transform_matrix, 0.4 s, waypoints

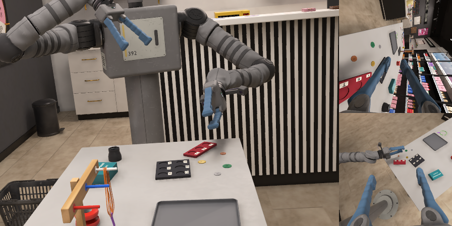R 421 -94 345, 49 47 -73, 70 -72 1, 124. L 669 58 120, 85 -46 -25, 8 -36 93, 30. Camera 1830 -379 476, -93 25 -26, 28 96 -8
right matrix: 0.520 0.697 0.494 0.421 0.516 -0.717 0.469 -0.094 0.681 0.011 -0.732 0.345; gripper: 0.124
left matrix: 0.517 0.076 0.853 0.669 0.811 -0.361 -0.459 0.058 0.273 0.929 -0.249 0.120; gripper: 0.030

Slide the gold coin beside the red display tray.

right matrix: 0.519 0.698 0.494 0.421 0.515 -0.716 0.471 -0.095 0.682 0.010 -0.731 0.345
left matrix: 0.582 0.396 0.710 0.699 0.806 -0.393 -0.442 0.022 0.103 0.830 -0.548 0.083
